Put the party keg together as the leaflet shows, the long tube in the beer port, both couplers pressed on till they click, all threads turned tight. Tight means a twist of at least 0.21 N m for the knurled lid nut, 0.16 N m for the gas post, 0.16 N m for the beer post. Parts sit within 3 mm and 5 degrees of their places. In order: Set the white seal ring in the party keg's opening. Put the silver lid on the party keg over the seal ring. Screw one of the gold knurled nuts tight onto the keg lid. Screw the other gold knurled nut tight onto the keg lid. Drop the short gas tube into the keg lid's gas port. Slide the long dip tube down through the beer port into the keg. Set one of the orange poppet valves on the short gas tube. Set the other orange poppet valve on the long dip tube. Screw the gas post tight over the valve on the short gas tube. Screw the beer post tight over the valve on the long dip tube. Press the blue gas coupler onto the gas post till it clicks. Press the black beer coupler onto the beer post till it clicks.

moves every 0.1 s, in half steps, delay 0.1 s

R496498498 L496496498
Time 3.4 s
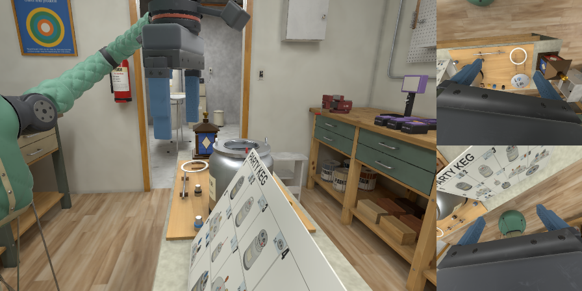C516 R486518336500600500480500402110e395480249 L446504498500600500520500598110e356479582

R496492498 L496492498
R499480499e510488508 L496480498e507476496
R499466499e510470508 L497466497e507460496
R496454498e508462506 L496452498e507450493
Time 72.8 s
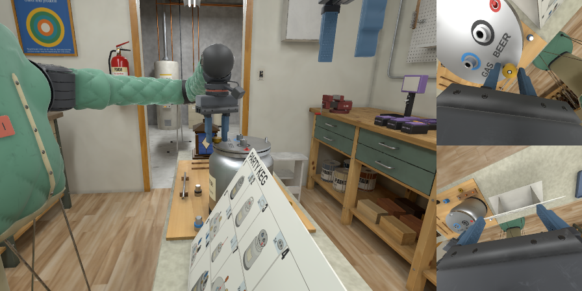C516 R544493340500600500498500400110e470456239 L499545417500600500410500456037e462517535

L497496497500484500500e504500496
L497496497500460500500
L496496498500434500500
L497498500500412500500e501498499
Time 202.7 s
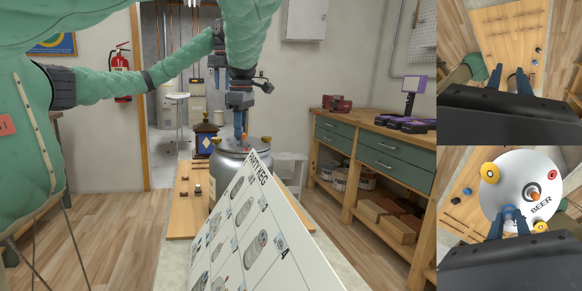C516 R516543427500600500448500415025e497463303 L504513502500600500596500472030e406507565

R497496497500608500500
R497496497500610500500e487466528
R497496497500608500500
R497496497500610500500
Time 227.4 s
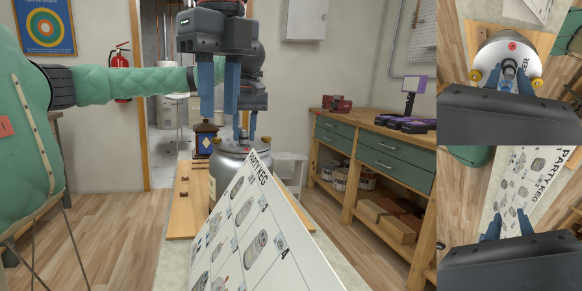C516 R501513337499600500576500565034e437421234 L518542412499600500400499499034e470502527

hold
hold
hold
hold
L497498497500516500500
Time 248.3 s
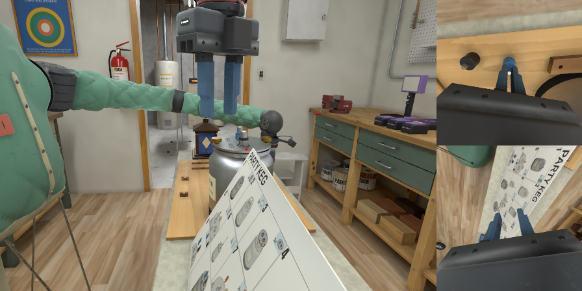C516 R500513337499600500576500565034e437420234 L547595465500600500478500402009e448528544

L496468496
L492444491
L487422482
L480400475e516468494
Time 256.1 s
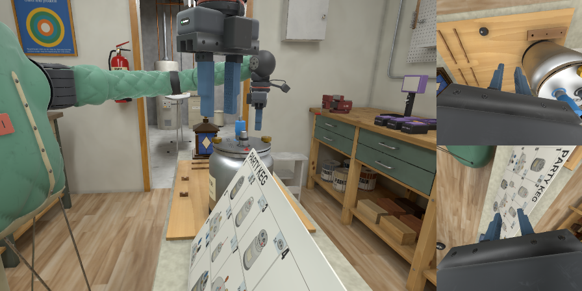C516 R500514337499600500576500565034e437420234 L536548462499600499478499402024e445507548

L534584561
L531586561
L531582558501500499503e497526500
L528574555e504518496
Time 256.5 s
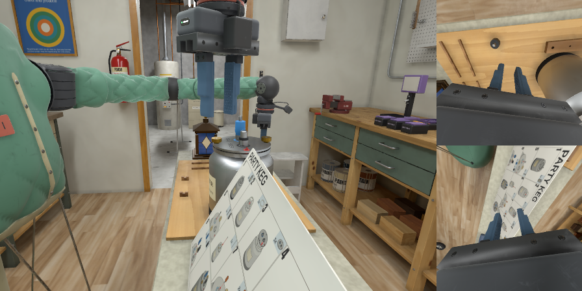C516 R501513337499600500576500565034e436421234 L544567476499600499478499402024e442514550

L523564547
L517558533
L510546520
L504532507
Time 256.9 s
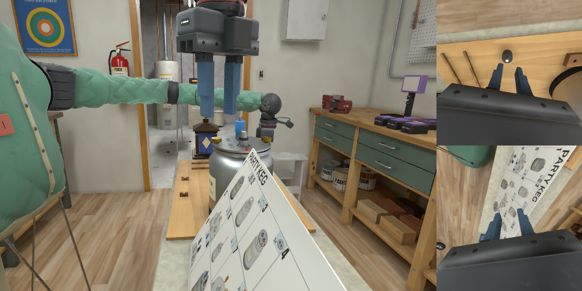C516 R501513337499600500576500565034e437420234 L549582485499600500478500402027e441518550

L499518501
L497506497
hold
hold
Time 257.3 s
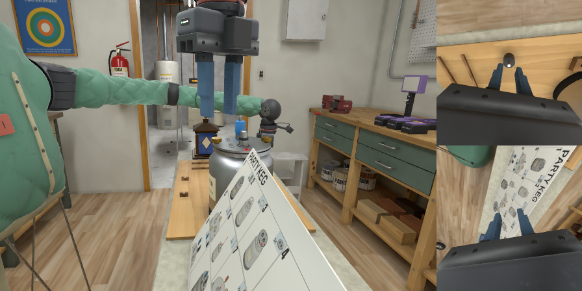C516 R500513337499600500576500565034e437420234 L550586486500600500478500402027e440520550

hold
L499506499
L497516497
L496524498
L497530500
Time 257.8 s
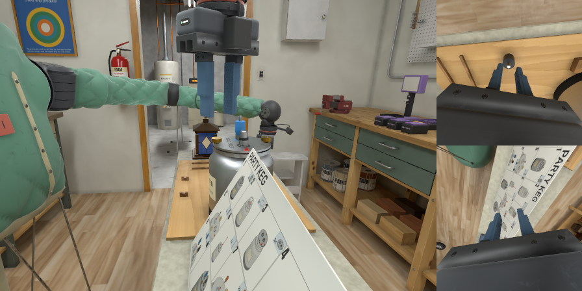C516 R500513337499600500576500565034e437420234 L550588486500600500478500402027e441521550

L499524499
L497512497
L497502497
L499500499
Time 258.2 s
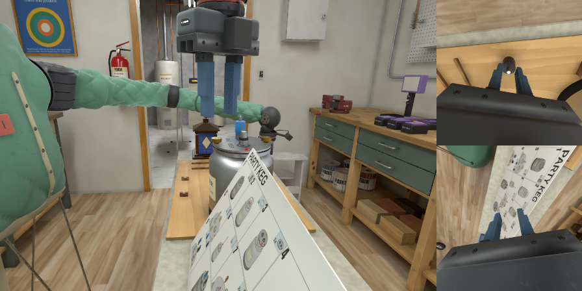C516 R501513337499600500576500565034e437420234 L550594486500600500478500402027e441523550

L499498499
hold
hold
L499496499500500500474
hold
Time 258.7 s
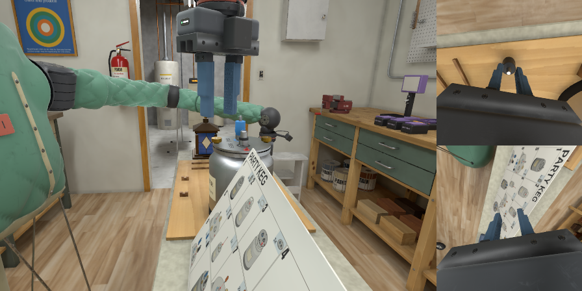C516 R501513337499600500576500565034e437420234 L550594486500600500478500402027e441523550

hold
hold
hold
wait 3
L497484497
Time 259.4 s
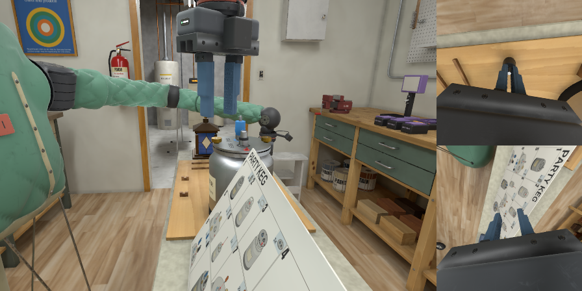C516 R500513337499600500576500565034e437420234 L550594486500600500478500402009e441523550

L496468496
L492446483500498500500
L485430465500496500500e512482495
L479414449500494500500e516472494
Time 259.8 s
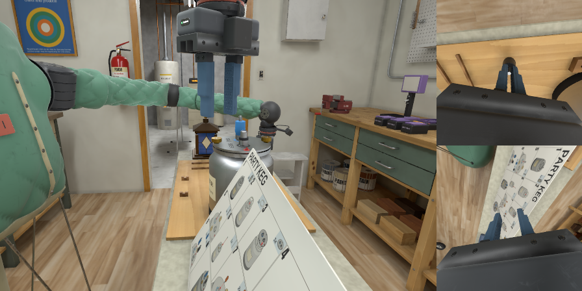C516 R501513337499600500576500565034e437420234 L549587484500600500479500402009e441521550

L475404439500492500500
L472400433500492500500
L472398433500494500500
L472398433501494501500
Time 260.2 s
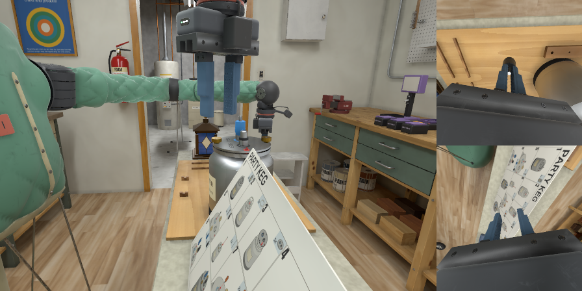C516 R500513337499600500576500565034e436420234 L543566471501600500485500401009e442515549

Re512504505 L474402435501492501500e537472478
L472402433499492501500e537466478
L472400433499492501500
L472402433500494500500
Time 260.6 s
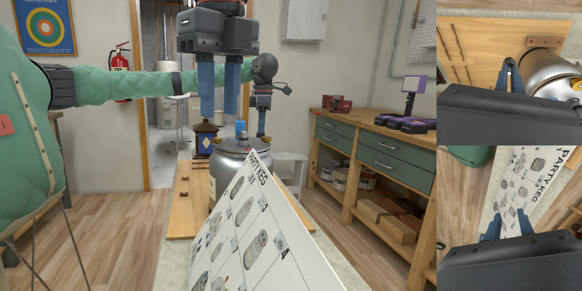C516 R501513337499600500576500565034e437420234 L537545457500600500490500400009e448508546

L471398432500494500500
L471406432500492500500
L470408428500492500500e547460460
L467416419501492501500
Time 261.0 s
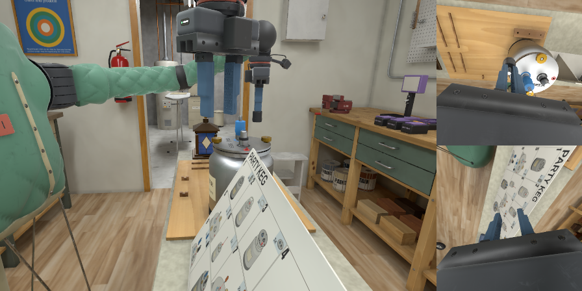C516 R500513337499600500576500565034e437420234 L531524442501600500496500400009e455501540

L462426410500492500500e554460449
L461456409500494500500e542446454
L462480410499494501500e538454458
L467508425499494501500e536484462
